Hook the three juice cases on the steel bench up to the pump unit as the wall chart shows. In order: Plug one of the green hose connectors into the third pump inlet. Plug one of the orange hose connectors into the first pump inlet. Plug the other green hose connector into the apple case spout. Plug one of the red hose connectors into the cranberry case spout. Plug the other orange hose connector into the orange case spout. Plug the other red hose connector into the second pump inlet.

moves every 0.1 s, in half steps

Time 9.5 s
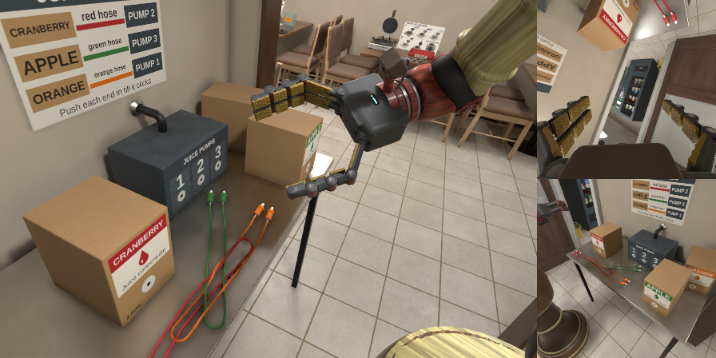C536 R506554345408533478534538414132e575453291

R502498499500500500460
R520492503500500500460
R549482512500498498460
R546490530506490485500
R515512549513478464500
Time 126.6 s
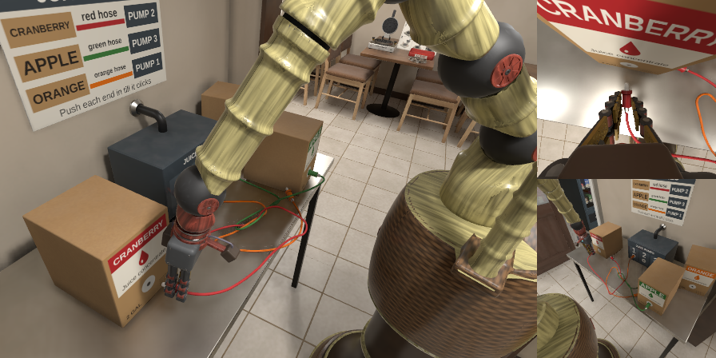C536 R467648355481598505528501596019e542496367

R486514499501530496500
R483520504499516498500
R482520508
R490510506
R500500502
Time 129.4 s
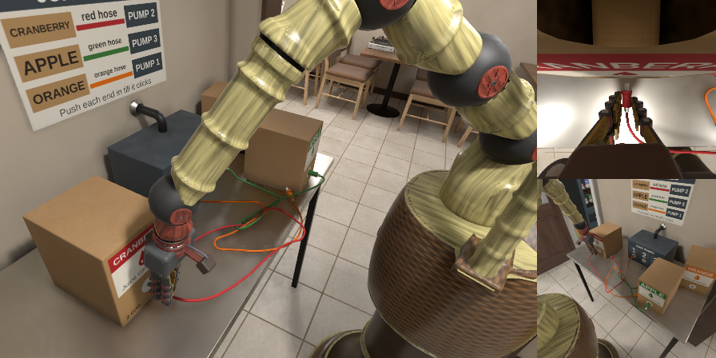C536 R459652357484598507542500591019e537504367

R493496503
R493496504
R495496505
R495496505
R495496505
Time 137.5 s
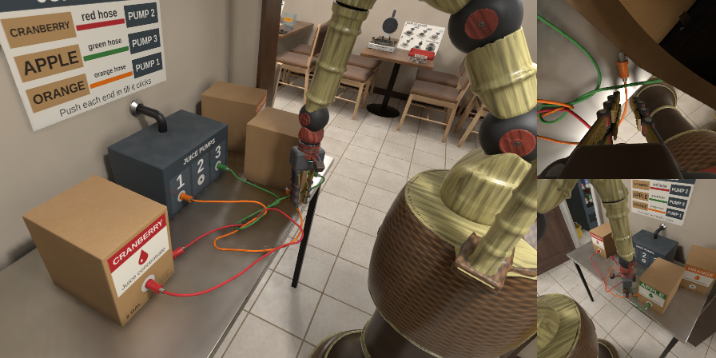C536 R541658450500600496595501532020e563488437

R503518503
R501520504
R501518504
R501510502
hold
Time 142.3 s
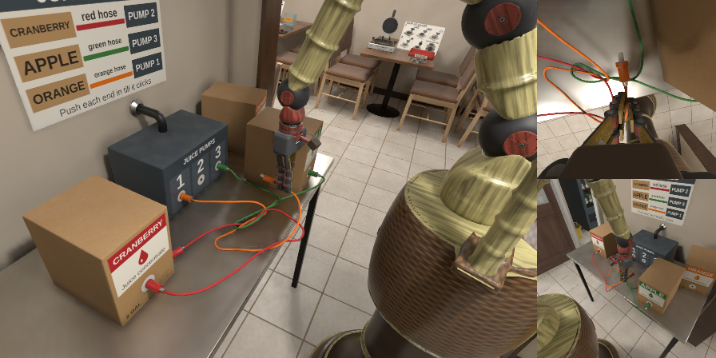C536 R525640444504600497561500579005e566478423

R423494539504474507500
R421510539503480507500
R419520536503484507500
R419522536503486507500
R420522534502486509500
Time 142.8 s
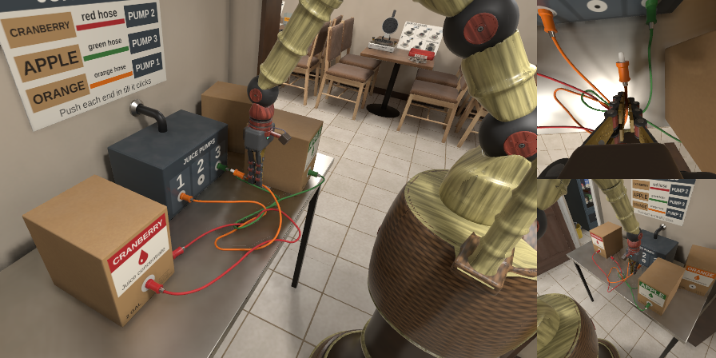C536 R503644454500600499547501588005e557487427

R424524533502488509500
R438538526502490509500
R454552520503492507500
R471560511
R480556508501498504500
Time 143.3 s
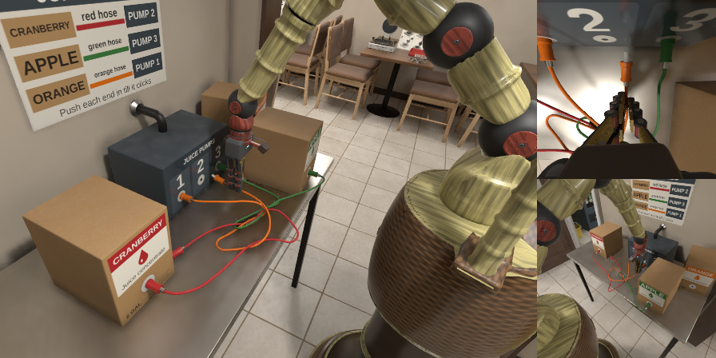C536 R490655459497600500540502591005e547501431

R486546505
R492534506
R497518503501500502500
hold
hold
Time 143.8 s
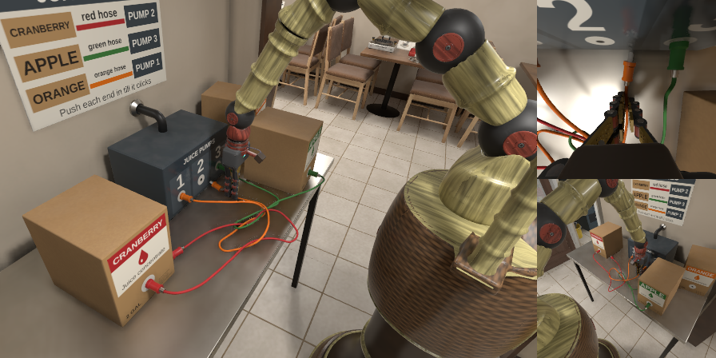C536 R487664460495600500540502592005e544508433

hold
hold
hold
R502496500500500500512
hold
hold
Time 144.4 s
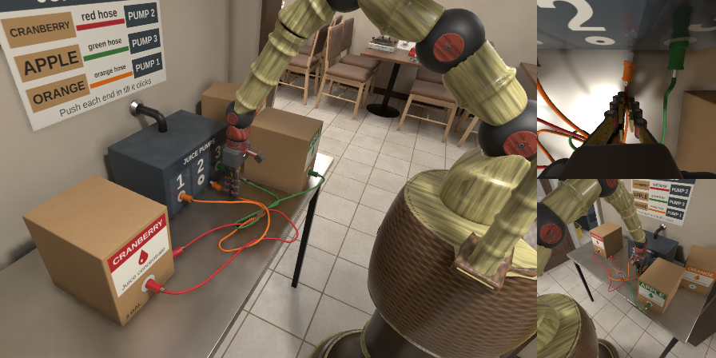C536 R487664460495600500540502592005e544508433

hold
hold
hold
hold
hold
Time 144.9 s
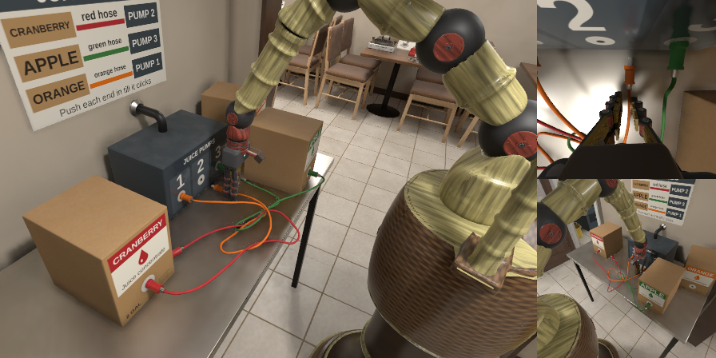C536 R487664460495600500540502592018e544508433

hold
hold
hold
hold
hold
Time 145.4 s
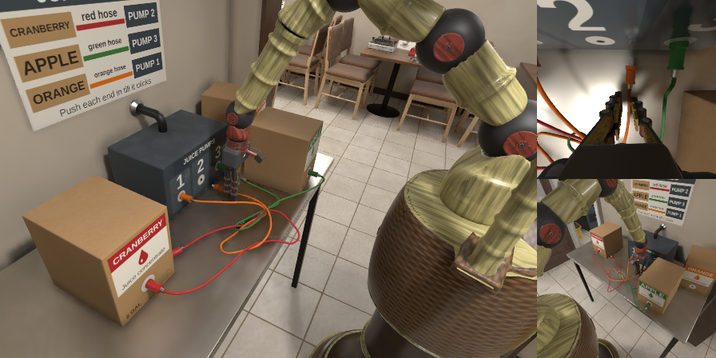C536 R487664460495600500540502592018e544508433

R504496501500500500517
hold
hold
hold
hold
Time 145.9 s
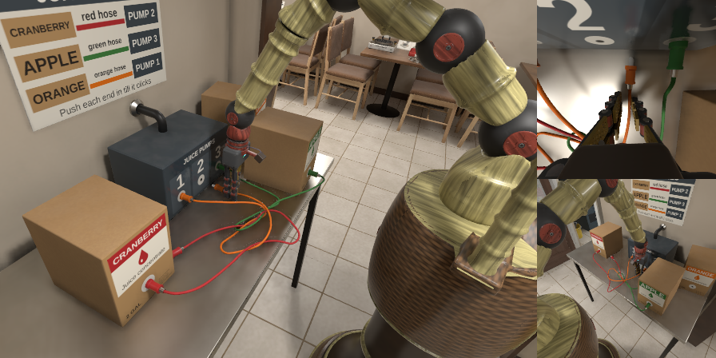C536 R487664460495600500540502592021e544508433

hold
hold
hold
R497496503501502504500
R490494508502504509500
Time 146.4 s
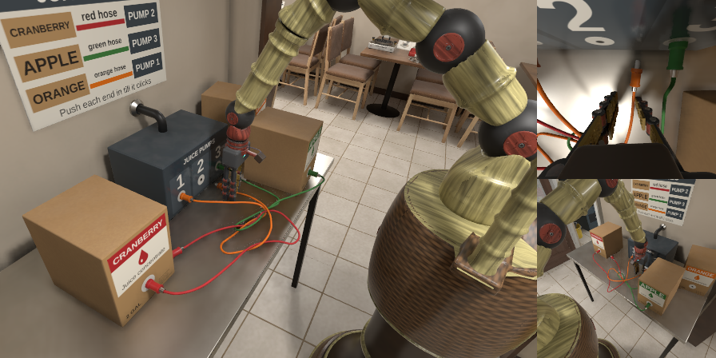C536 R487664461494600501540502591035e544508433

R485494513504506511500
R482494516503508513500
R482496516503508513500
R482494516503508513500
R482494514505508514500
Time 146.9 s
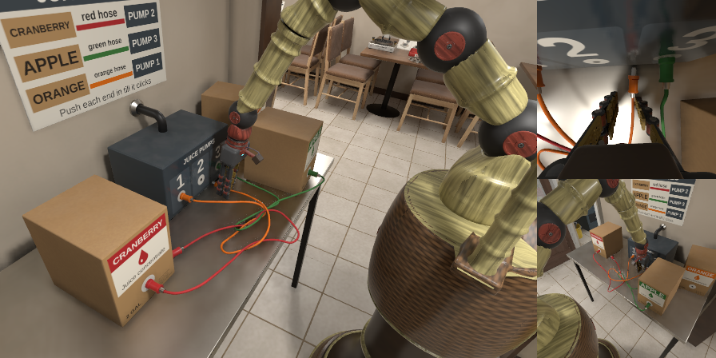C536 R481663464484599504546504589035e545508434

R482494514505508515500
R482492514503506513500
hold
hold
hold
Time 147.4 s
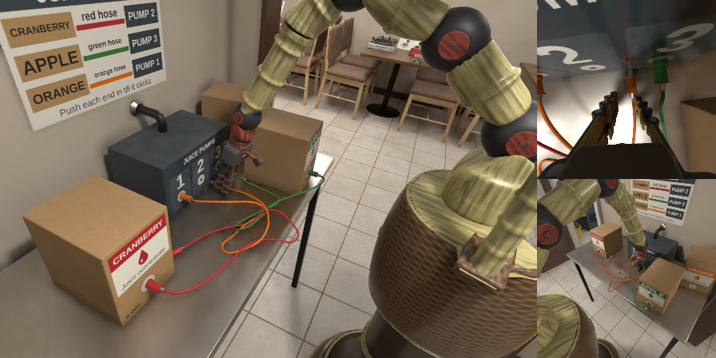C536 R481663466479597506550506586035e545508435

hold
hold
R488498505
R502492500501500502500
hold
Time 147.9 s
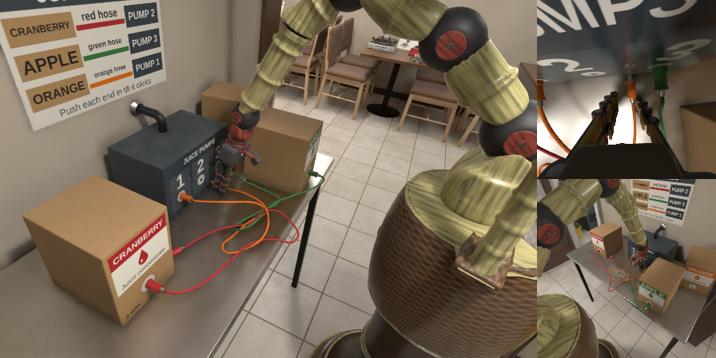C536 R479663467478597507550505586035e545508435

hold
hold
hold
hold
R497496503501514502507
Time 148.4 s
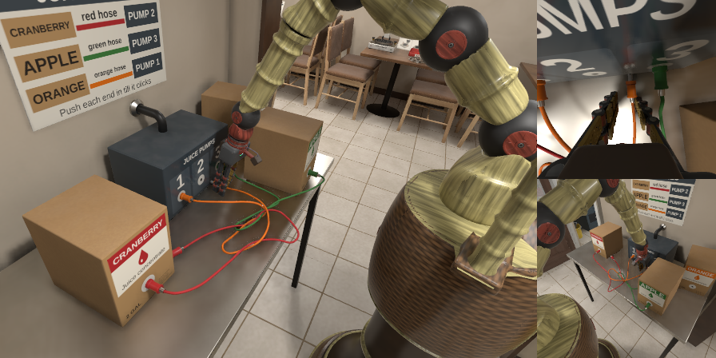C536 R479662467477597507550505586035e545507435

R495496503501528502500
R493496503501534502500
R495496503501536502500
R495496503501536502500
R497496503502534500500
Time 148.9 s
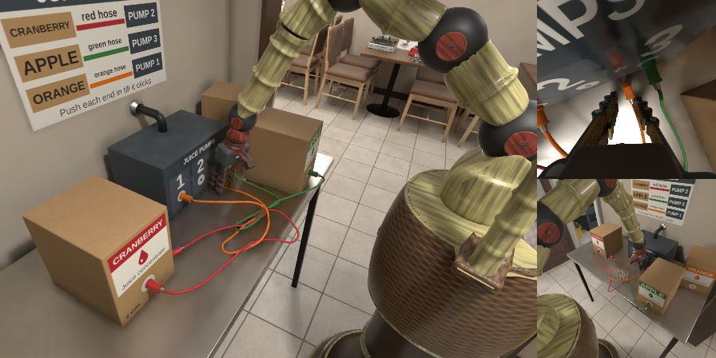C536 R478663467479597514573506568035e544508432

R499494504502522500500
hold
hold
hold
hold
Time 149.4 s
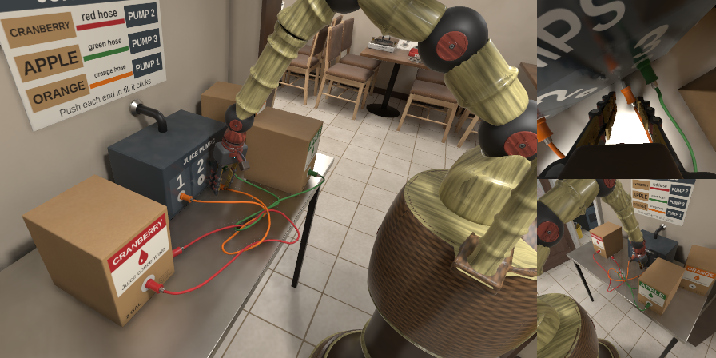C536 R477662468481597517580506560042e543508431

hold
R502498499
hold
R502496500500498500496
R501496506498492500500
R500496510498484500500
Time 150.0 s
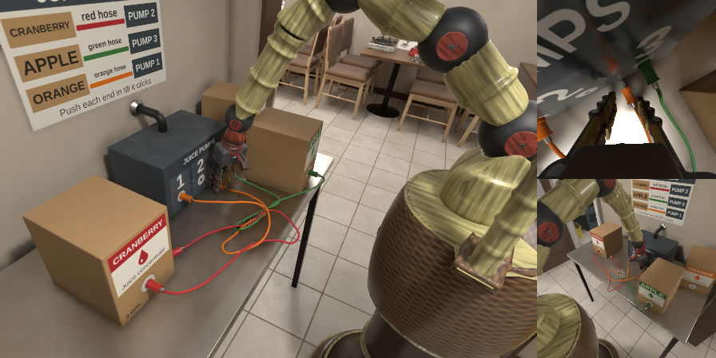C536 R477662468481597516578505562042e543508431

R500498508498476500500
R499496506500478500500
hold
hold
hold
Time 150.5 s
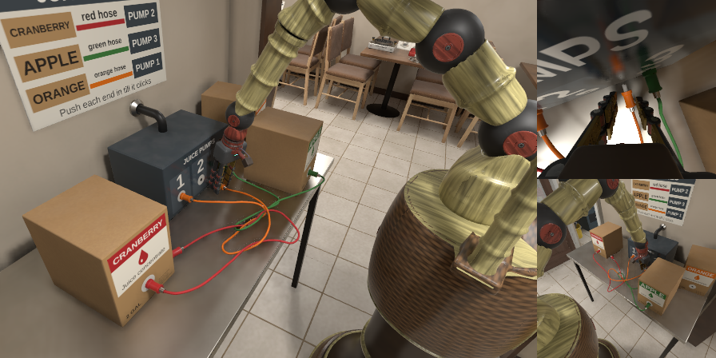C536 R476663469479597513569505572038e544509433

hold
hold
hold
R502498500
R502502500
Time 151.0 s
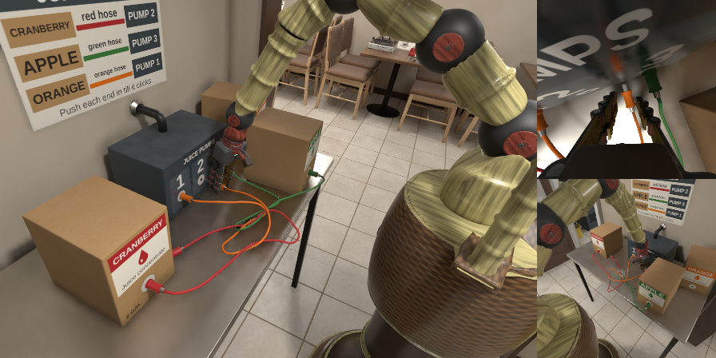C536 R476663469479597513569505572038e544509433

R502504500
R502506500
R501506502
R502496500
R504496501
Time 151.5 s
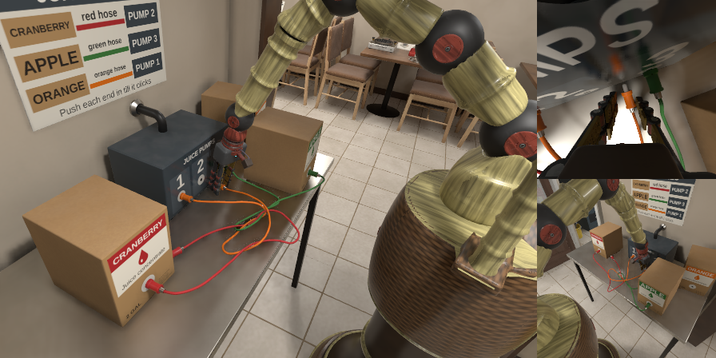C536 R476664469479597512569506572038e543510434

hold
hold
hold
hold
R504496499500498500462
hold
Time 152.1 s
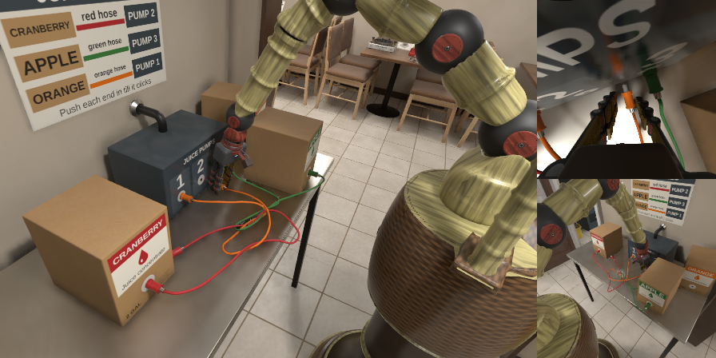C536 R476664469479597513569505572038e543509434

R504496499
hold
hold
hold
hold
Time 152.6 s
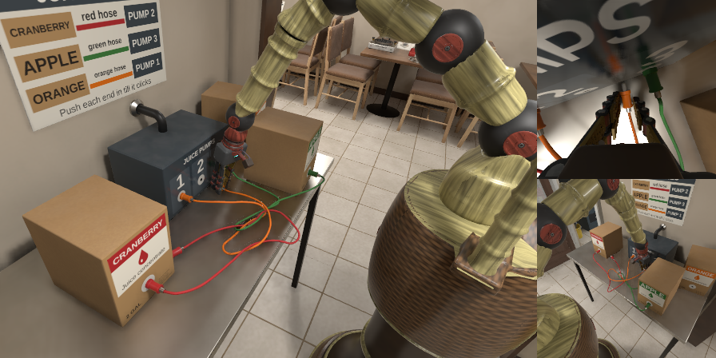C536 R476664469479597512569505573022e543509434

hold
hold
hold
hold
hold
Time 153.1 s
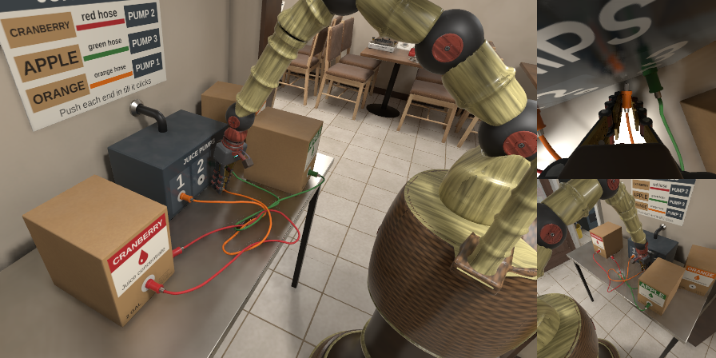C536 R476664469479597512569505573019e543509434

R509470496500502500500
R514442495500506500500
R518414500499518498500
R521406507497534495500
R520400521499546494500
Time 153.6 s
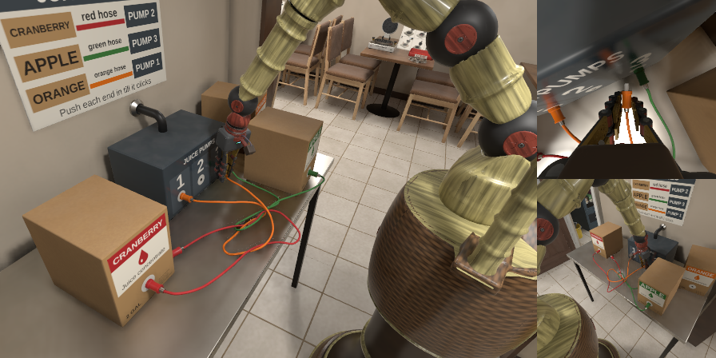C536 R479649469482597514578505563019e549498430

R517402531499552494500
R516406545499552494500
R516408555501548496500
R516410561501546496500
R518412562501546496500
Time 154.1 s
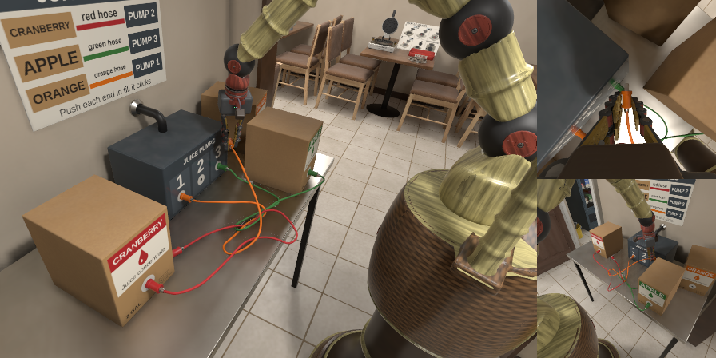C536 R483625481493598519597502523019e558487429

R523420567501544496500
R529434575501540496500
R538452581500534498500
R542464584500530498500
R542474576500524500500
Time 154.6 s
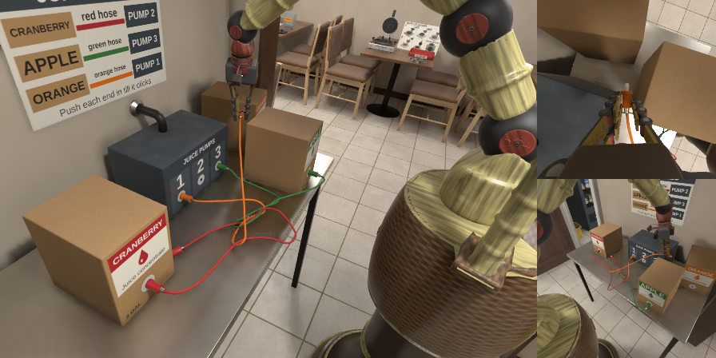C536 R491610501502598520599500489019e563485436

R534476564502520500500
R529478550502516500500
R524482539502514499500
R513490522
R506494508
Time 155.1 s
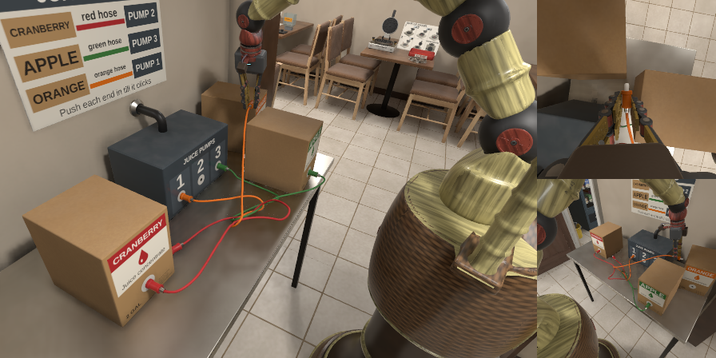C536 R497606513505598520597500476019e566486441

R504496501500500500500
hold
R504496501
hold
hold
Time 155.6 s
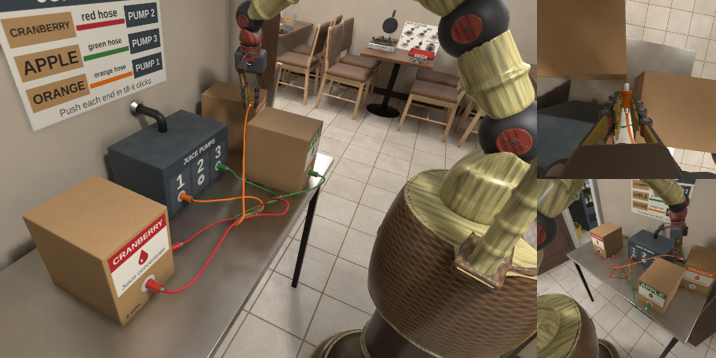C536 R497606513505598520597500476019e566487442

hold
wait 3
R504496501
R507496506
R508496510
R510496511500502502500
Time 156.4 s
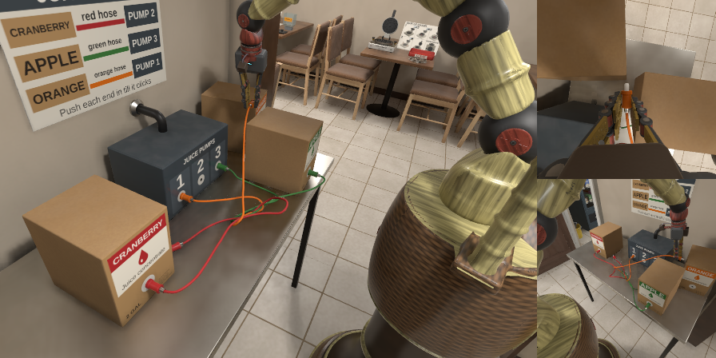C536 R498606514505598520597500476019e566487442

R510498511
R510498511
R508496508
R508496508
R510496511
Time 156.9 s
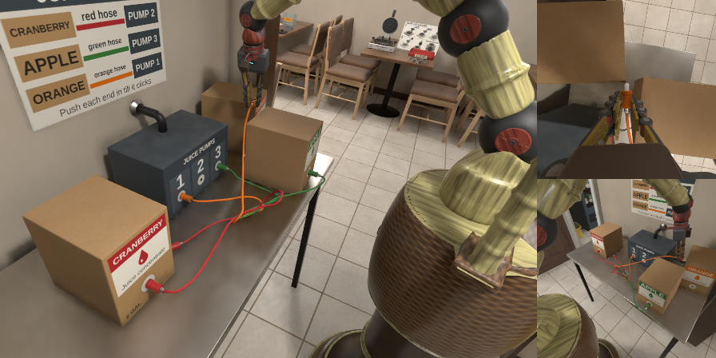C536 R499606517505598520597500475019e567487443

R510496511
R510496511500502500500
R510496511
R510496511
R508496510
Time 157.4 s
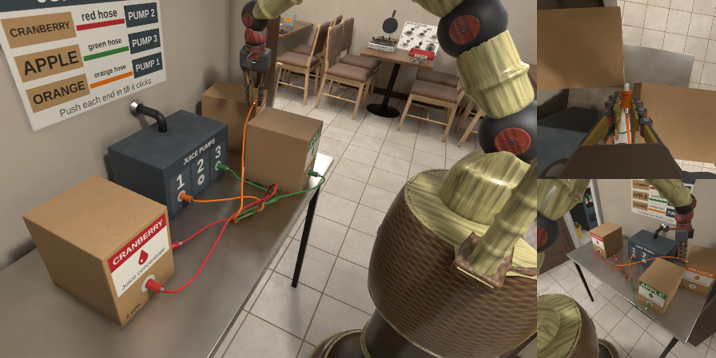C536 R501606520505598520597500474019e567488445

R508496510
R510496511
R510496511
R510498511
R510498511500502500500
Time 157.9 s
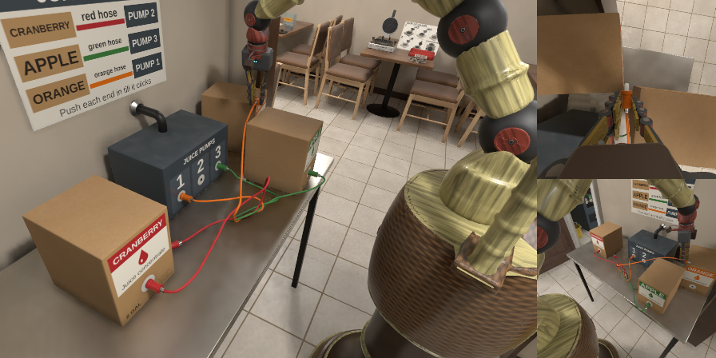C536 R502606522505598520597500474019e568488446

R510498511
R510496511
R510496511
R510496511
R508498510
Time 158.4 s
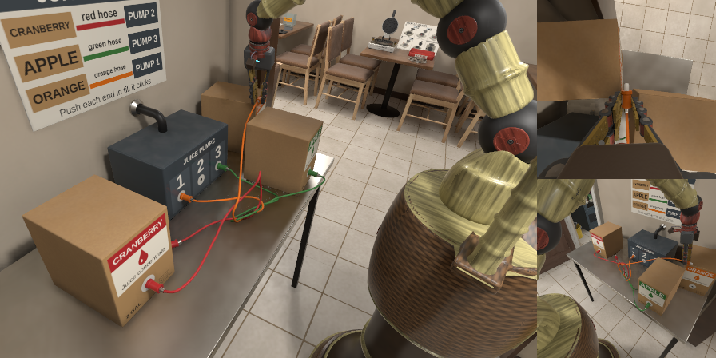C536 R504606525505598520596500473019e568489448

R508498510
R508498510
R510496511
R510496511
R510496511
